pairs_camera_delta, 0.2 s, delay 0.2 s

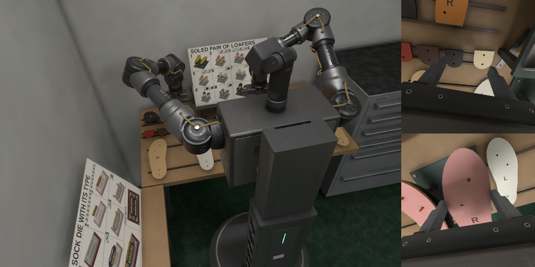R 272 -130 1350, 8 71 70, 100 -9 -2, 84. L -113 -121 1492, 8 72 69, 99 -10 -1, 79. Base. Camera 1057, -7 -71 -70

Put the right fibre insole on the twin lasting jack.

R: position x=+0 y=+0 z=+0 rotation rx=-0.1 ry=+0.0 rz=+0.0 grip=-10 | L: position x=-49 y=-12 z=+86 rotation rx=+0.8 ry=+2.5 rz=+2.9 | base forward=+0 left=+0 turn_left=+0.0
